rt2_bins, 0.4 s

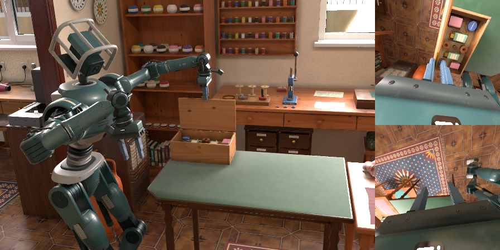R 377 -323 1132, 18 1 -98, -98 0 -18, 49. L 429 549 1090, 1 6 -100, -1 -100 -6, 15. Base. Camera 959 -1574 1740, -27 90 -35, 96 27 -5

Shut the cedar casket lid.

0 128 128 128 128 128 128 140 128 108 125 153 129 128 222 128 128 128
